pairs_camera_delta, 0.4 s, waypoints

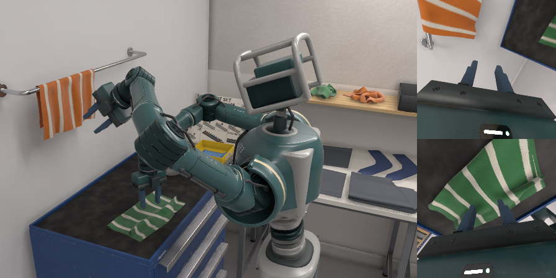R -202 220 1471, -1 93 37, 79 -22 58, 48. L -324 -47 1189, -72 48 51, 59 81 6, 40. Base. Camera 973, 2 -93 -37

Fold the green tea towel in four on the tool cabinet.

R: position x=-4 y=-1 z=+2 rotation rx=-0.1 ry=-15.1 rz=-5.9 grip=-3 | base forward=+0 left=+0 turn_left=+0.0
